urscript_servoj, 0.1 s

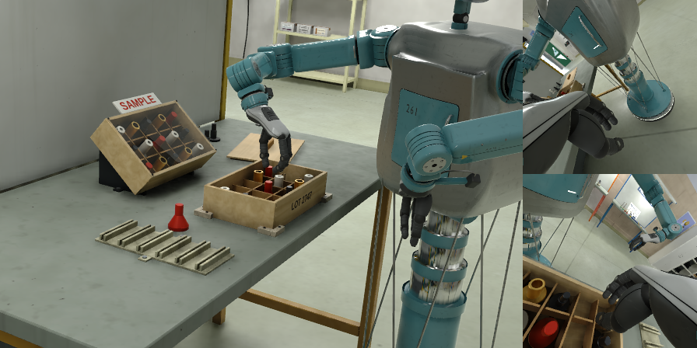R joints 81 39 -77 87 108 -71 -58, 487 -122 132, 0 0 -100, -18 98 0, 26, tips 15 26 124, 23 67 125, 6 67 125. L joints 98 56 -106 84 127 -81 -101, 439 303 111, 0 5 -100, 53 85 4, 24, tips 15 -27 124, 24 -66 125, 6 -66 125. Torso joints 309. Base. Camera 1419 1230 628, -53 -79 -30, -84 53 8
servoj([1.4132, 0.6742, -1.3451, 1.5233, 1.8834, -1.2329, -1.0120]) # right
rq_move(187) # right
set_thumb([0.015, 0.026, 0.124]) # right
set_index([0.023, 0.067, 0.125]) # right
set_middle([0.006, 0.067, 0.125]) # right
servoj([1.7094, 0.9780, -1.8520, 1.4739, 2.2159, -1.4090, -1.7656]) # left
rq_move(191) # left
set_thumb([0.015, -0.027, 0.124]) # left
set_index([0.024, -0.066, 0.125]) # left
set_middle([0.006, -0.066, 0.125]) # left
set_torso([0.309])
set_base([0.000, 0.000, 0.0000])

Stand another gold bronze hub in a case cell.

servoj([1.3954, 0.7694, -1.3318, 1.6062, 1.8718, -1.2042, -0.9601]) # right
rq_move(176) # right
set_thumb([0.015, 0.024, 0.124]) # right
set_index([0.023, 0.069, 0.125]) # right
set_middle([0.006, 0.070, 0.125]) # right
set_thumb([0.015, -0.028, 0.124]) # left
set_index([0.024, -0.065, 0.125]) # left
set_middle([0.006, -0.067, 0.125]) # left
set_base([0.000, 0.000, 0.0002])
